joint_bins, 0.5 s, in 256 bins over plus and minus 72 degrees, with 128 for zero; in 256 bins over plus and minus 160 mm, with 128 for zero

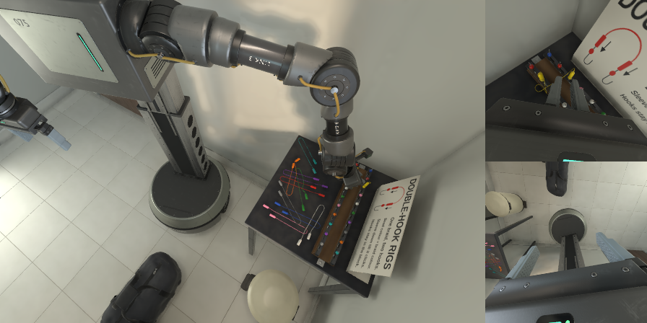R joints 114 4 -92 136 -72 17 -135, 313 -47 1188, 0 0 -100, 0 -100 0, 110. L joints -18 86 -59 75 -25 -30 18, 51 864 880, -23 64 -73, 94 35 1, 18. Torso joints 890. Base. Camera 524 557 1689, -47 -15 -87, -25 97 -3

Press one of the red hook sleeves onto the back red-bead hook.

128 128 128 128 128 128 128 255 132 133 133 124 112 160 152 42 128 128 128 128
